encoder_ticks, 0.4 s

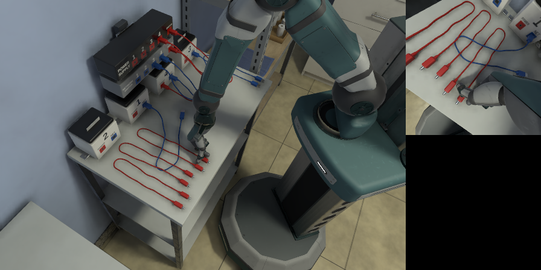R joints 25 41 127 12 26, 375 -119 13, -38 47 -80, 50 -62 -60, 0, tips 59 54 110, 20 45 120, 5 37 66. Torso joints 714. Base. Camera 575 335 841, -20 -53 -82, -96 29 5
2338,2518,3494,2181,2342,0,59,54,110,20,45,120,5,37,66,714,0,0,2048

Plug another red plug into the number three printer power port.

2337,2528,3491,2173,2342,0,60,54,111,20,45,120,5,40,64,714,0,0,2048
